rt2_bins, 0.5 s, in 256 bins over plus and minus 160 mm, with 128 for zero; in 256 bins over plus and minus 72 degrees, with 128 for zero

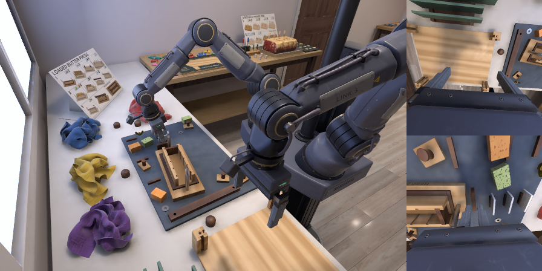R 491 -315 876, -24 1 -97, -3 -100 0, 15. L 471 250 1064, 0 0 -100, 0 -100 0, 110. Base. Camera 743 493 1486, -40 -71 -58, -88 48 2

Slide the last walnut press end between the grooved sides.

0 129 128 118 128 128 130 221 128 128 128 128 128 128 0 128 128 128
